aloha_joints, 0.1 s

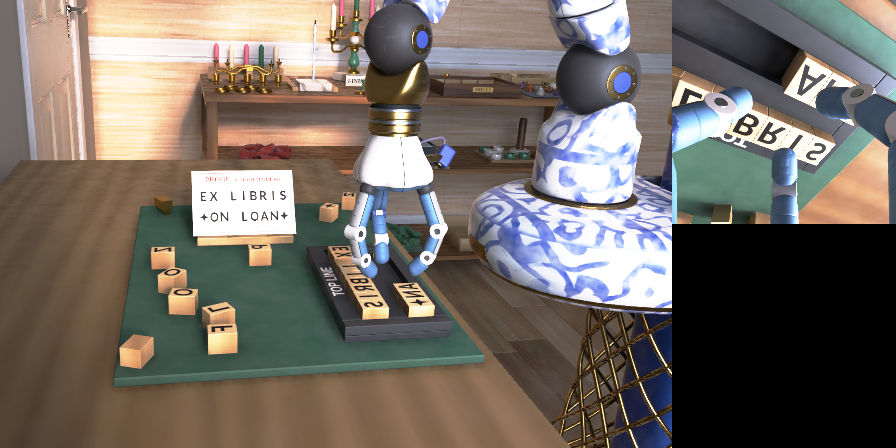R joints -6 23 21 125 -6 33 -60, 394 168 72, -1 8 -100, -1 100 8, 45, tips 0 -31 147, 26 16 146, -26 16 147. Torso joints 469. Base. Camera 624 927 377, -20 -93 -32, -98 20 5
[-0.100, 0.393, 0.360, 2.174, -0.110, 0.575, -1.053, 0.32, 0.000, -0.031, 0.147, 0.026, 0.016, 0.146, -0.026, 0.016, 0.147, 0.469, 0.000, 0.000, 0.000]

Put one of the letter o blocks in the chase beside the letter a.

[-0.094, 0.485, 0.316, 1.975, -0.141, 0.690, -1.045, 0.32, 0.000, -0.031, 0.147, 0.027, 0.016, 0.146, -0.026, 0.016, 0.147, 0.469, 0.000, 0.000, 0.000]
